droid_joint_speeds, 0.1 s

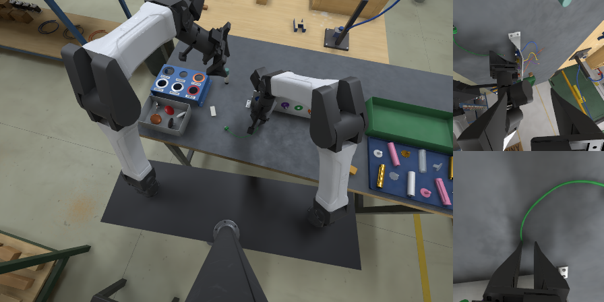R joints 32 41 85 48 97 54, 418 -63 18, 16 -5 -99, 39 92 2, 20. L joints 14 23 74 51 46 -67, 501 94 238, 20 -77 -60, 96 4 27, 75. Camera 9 9 680, 36 6 -93, 16 -99 0

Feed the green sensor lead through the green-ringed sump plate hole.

[0.10, -0.24, 0.46, -0.48, 0.18, 0.11, 0.73, 0.00, 0.00, 0.00, 0.00, 0.00, 0.00, 0.00]
